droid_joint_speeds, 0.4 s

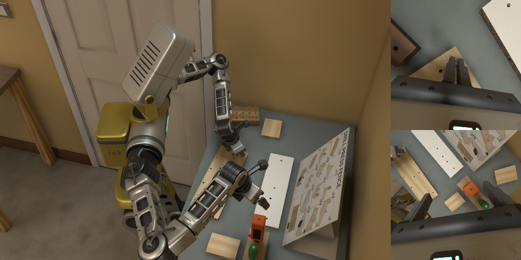R joints 117 75 -96 123 -75 78 4, 394 -244 322, 30 30 -91, 71 -71 0, 110. L joints 79 40 -113 121 -136 79 117, 387 165 45, 35 15 -92, 40 -92 0, 6. Torso joints 468. Base. Camera 302 -1019 1445, -6 69 -73, 100 4 -5

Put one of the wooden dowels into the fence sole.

[-0.01, -0.01, 0.00, -0.01, 0.00, 0.00, 0.00, 0.00, -0.03, -0.04, -0.08, -0.08, -0.05, -0.08, 0.04, 1.00, 0.000, 0.000, 0.000, 0.000]
